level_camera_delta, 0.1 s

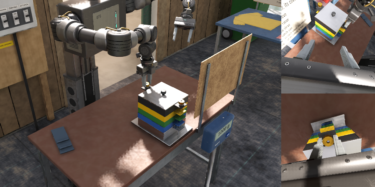R 39 821 1342, 0 100 1, 71 -1 71, 29. L 231 650 1530, -22 71 -67, -95 0 31, 71. Base. Camera 1049, 0 55 83, 100 -1 0

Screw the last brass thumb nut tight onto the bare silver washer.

R500500500500499500516 L500500500500500500500 B500500500
